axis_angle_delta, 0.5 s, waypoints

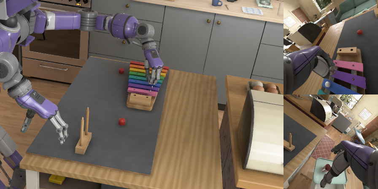R 388 -433 1097, 0 0 -100, 100 0 0, 96, tips 15 -12 123, 21 106 124, 4 106 125, -13 107 122. L 625 265 973, 0 0 -100, -67 74 0, 8, tips 15 -35 124, 24 -58 125, 7 -58 125, -10 -42 56. Base. Camera 723 -1346 1767, -7 88 -48, 98 14 12

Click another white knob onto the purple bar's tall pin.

right position: -0.1 0.1 0.0
left position: 1.2 1.1 -0.6; rotation: 0.76 0.01 0.64 0.7; gripper: 0.0; thumb: 0.1 -0.9 -0.3; index: -0.1 0.5 -0.2; middle: -0.1 0.5 -0.3; ring: 0.0 0.0 0.0
base: 0.0 0.0 0.0
